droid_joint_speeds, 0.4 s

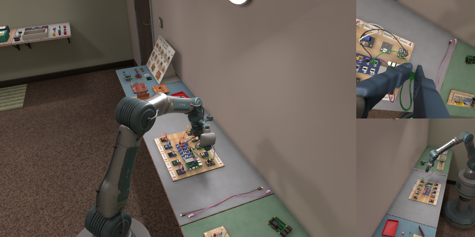R joints -12 25 95 -22 55 -138, 616 46 169, 18 -27 -95, -33 -92 20, 9. Torso joints 81. Base. Camera -148 -598 1063, 54 61 -58, 73 -68 -3

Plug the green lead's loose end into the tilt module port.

[-0.10, 0.21, -0.33, 0.57, 0.58, -0.36, 0.92, 0.000, 0.000, 0.000, 0.000]
